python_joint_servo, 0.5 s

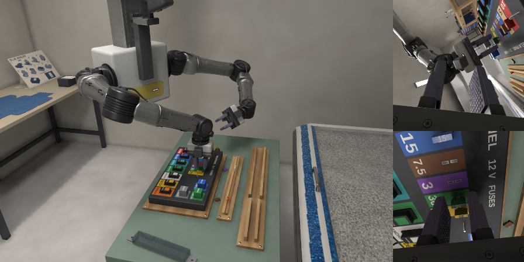R joints 96 17 -118 101 -90 63 -38, 474 -35 60, 0 0 -100, 86 51 0, 26. L joints 63 65 -89 113 -15 46 126, 407 171 149, -11 -98 -14, 64 4 -77, 33. Torso joints 362. Base. Camera 1185 -757 705, -64 63 -44, 71 70 -2
right.servo_j([1.668, 0.298, -2.062, 1.764, -1.565, 1.105, -0.666])
right.gripper.move(0.026)
left.servo_j([1.104, 1.136, -1.546, 1.967, -0.266, 0.797, 2.195])
left.gripper.move(0.033)
torso.move(0.362)
base.move(0.000, 0.000, 0.000)

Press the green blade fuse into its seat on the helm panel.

right.servo_j([1.672, 0.305, -2.058, 1.773, -1.566, 1.103, -0.664])
right.gripper.move(0.000)
